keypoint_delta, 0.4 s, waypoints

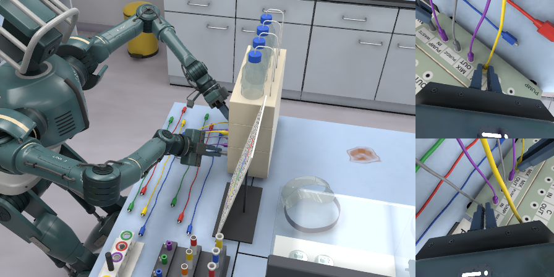R 29 983 1128, 78 50 37, 15 -73 67, 6. L 85 974 1282, 59 64 -49, 20 48 86, 12. Base. Camera 1048, 0 64 77, 100 0 0

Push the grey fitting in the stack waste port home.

R500502501502509485507489504 L499502500507502513501487487 B501500499
